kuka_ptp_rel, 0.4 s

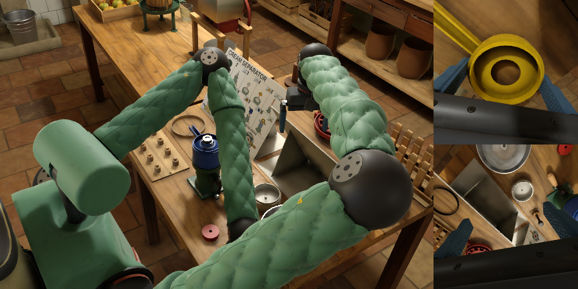R joints 143 23 -123 99 -44 79 -2, 698 -23 392, 0 1 -100, -86 51 0, 110. L joints 114 8 -113 130 96 -61 140, 424 -129 24, 0 0 -100, 40 -92 0, 104. Torso joints 468. Base. Camera -12 -659 1112, 42 64 -65, 84 -55 0

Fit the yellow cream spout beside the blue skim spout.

L: PTP_REL {A1 2.58, A2 3.75, A3 3.49, A4 1.08, A5 4.92, A6 -2.51, A7 -11.62}
L: GRIP(94.1)
